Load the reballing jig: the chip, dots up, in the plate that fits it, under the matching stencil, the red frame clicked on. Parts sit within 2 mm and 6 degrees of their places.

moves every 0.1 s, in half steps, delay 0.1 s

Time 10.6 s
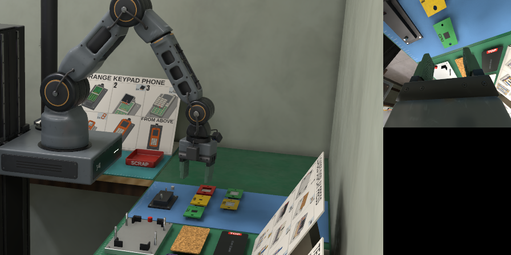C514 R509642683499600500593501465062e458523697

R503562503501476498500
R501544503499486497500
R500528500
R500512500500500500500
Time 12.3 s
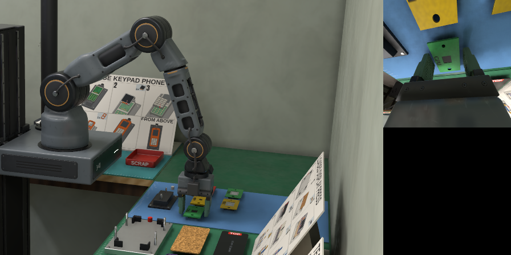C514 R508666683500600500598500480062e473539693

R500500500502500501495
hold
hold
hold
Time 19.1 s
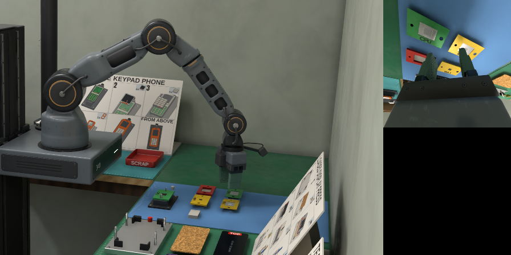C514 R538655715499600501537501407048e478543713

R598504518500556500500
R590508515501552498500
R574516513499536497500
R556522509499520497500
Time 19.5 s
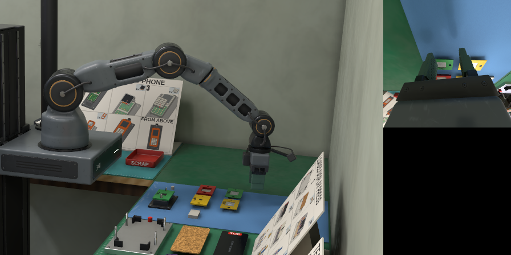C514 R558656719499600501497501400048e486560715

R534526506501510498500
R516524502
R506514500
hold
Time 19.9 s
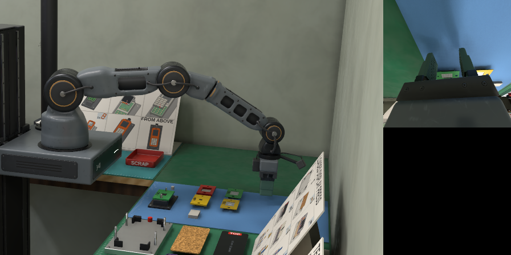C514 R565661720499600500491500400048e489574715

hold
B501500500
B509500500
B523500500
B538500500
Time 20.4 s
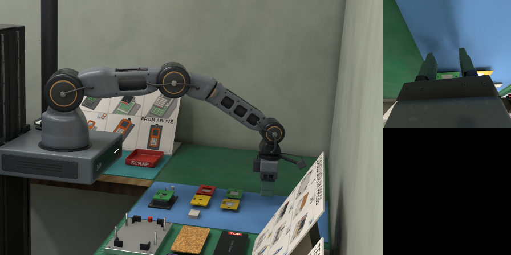C514 R567661720500600500491500400048e493574715

B548500499
B552500499
B549500500
B541500500
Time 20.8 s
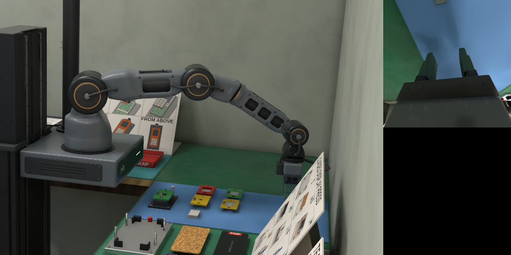C514 R588661715499600501491500400048e515574710

B528500500
hold
hold
hold
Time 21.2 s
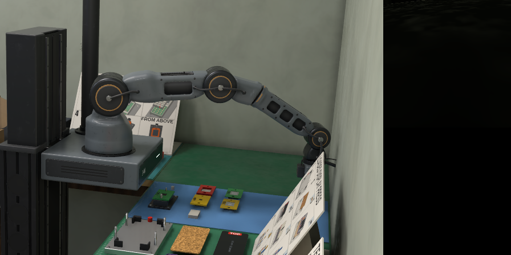C514 R598662713499600501491501400048e522574709

hold
hold
hold
hold
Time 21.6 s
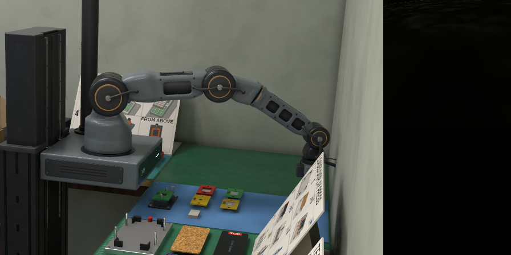C514 R597661713499600501491500400048e521574709

hold
hold
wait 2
R509512499500500500495
R515526499500498500500
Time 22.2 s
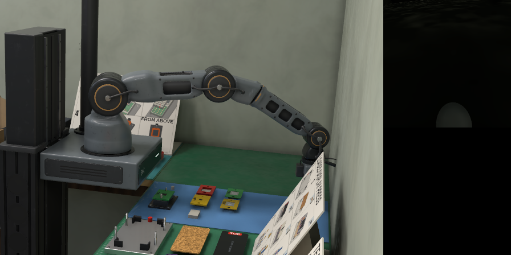C514 R597661713499600501491500400048e521574709

R513532498
R509526499
R504518499498500499495
R502512501
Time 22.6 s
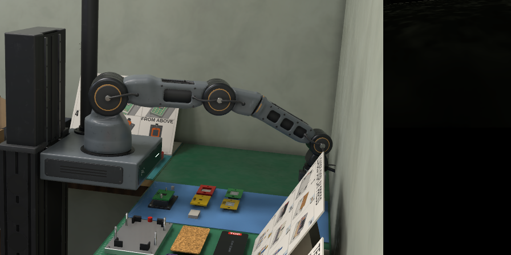C514 R600667713499600501492500400043e522585709

R500506500500500500495
hold
R501504498500500500495
hold
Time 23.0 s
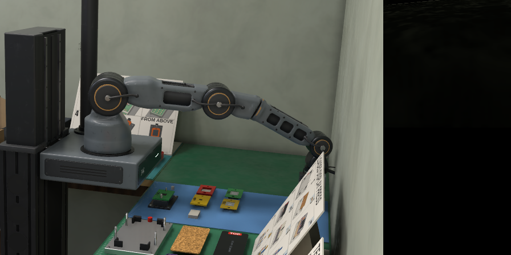C514 R600668713499600500492500400034e522587709

R500502500500500500495
hold
hold
R500502500500500500497
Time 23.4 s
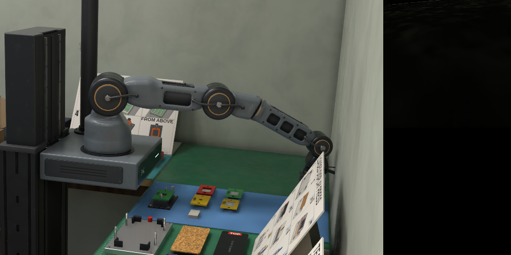C514 R600668713499600500492500400024e522587709

hold
R500502500500500500497
hold
R500502500500500500497
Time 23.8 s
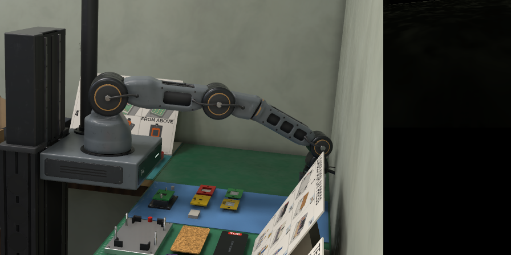C514 R600668713499600500492500400018e522587709

hold
hold
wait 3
R498492499
R498482499
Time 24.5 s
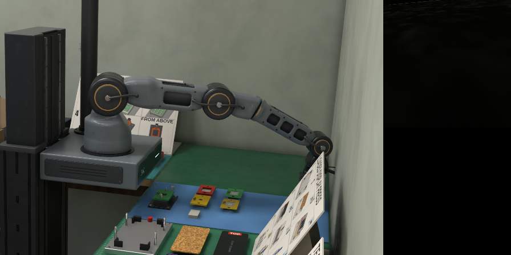C514 R600668713499600500492500400016e522587709

R500482500
hold
hold
B499500500
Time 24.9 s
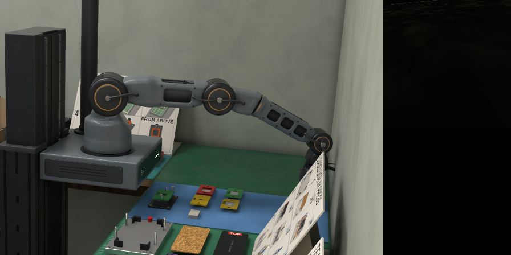C514 R600666713499600500492500400016e522584709

B491500500
B477500500
B462500500
B452500501
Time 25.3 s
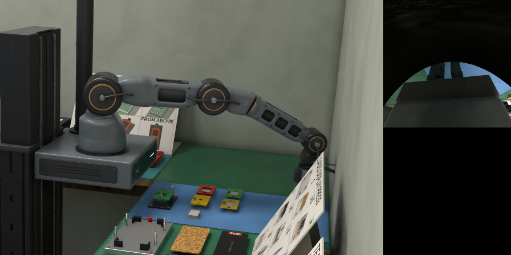C514 R591666715499600500492500400016e513584711

B449500501
B452500500
B461500500
B475500500
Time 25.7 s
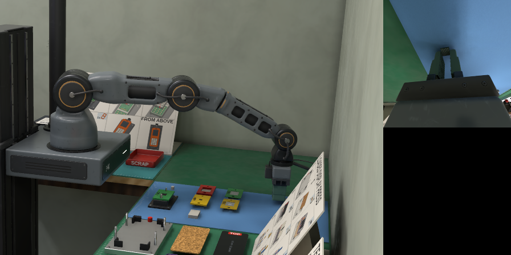C514 R571665719499600500492500400016e493584715

B490500500
hold
hold
hold
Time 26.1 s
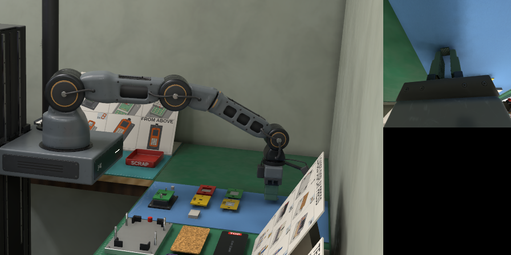C514 R569666720499600500492500400016e490584715

hold
hold
R500486500
R498468499500498500500
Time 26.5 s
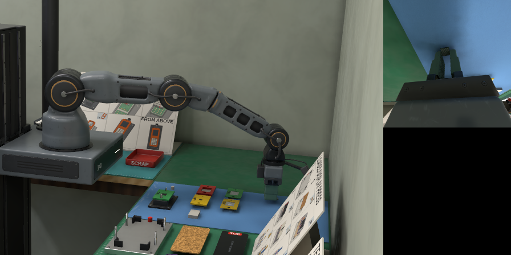C514 R568666720499600500492500400016e490584715

R486454497500490500500
R470452494500480500500
R445462487500466500500
R421478483500456500500
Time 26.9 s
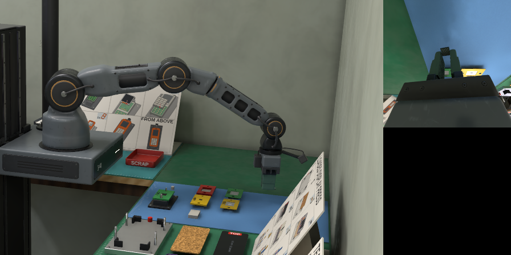C514 R564656719500600500503500400016e489570715

R405488481500450500500
R399496481499446502500
R395500478499444502500
R395502478499444502500
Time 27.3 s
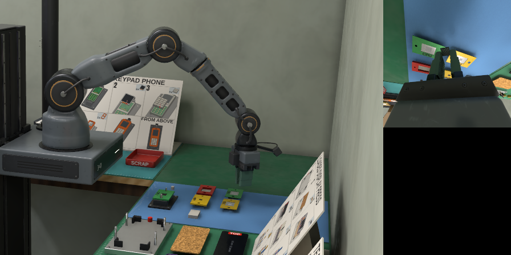C514 R543654715500600500541500409016e482548713

R397502478499444502500
R397502480500444500500
R395502480500444500500
R395502478499444502500
